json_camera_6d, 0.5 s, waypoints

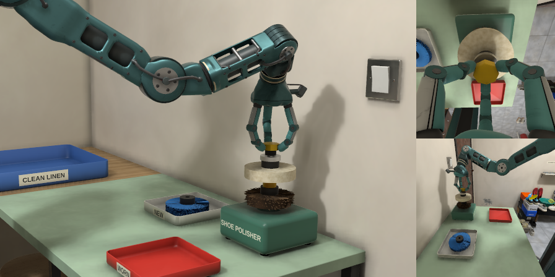R 144 14 1361, -1 99 17, 6 17 -98, 35, tips 0 -26 151, 23 13 152, -21 12 151. Base. Camera 479, 1 -99 -17
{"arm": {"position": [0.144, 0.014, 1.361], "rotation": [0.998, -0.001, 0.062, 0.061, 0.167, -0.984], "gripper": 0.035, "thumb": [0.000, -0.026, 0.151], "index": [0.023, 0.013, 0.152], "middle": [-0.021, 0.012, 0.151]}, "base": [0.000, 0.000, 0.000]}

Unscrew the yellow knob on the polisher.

{"arm": {"position": [0.144, 0.013, 1.362], "rotation": [0.885, -0.072, 0.459, 0.465, 0.156, -0.872], "gripper": 0.037, "thumb": [0.000, -0.028, 0.152], "index": [0.024, 0.013, 0.152], "middle": [-0.022, 0.012, 0.151]}, "base": [0.000, 0.000, 0.000]}
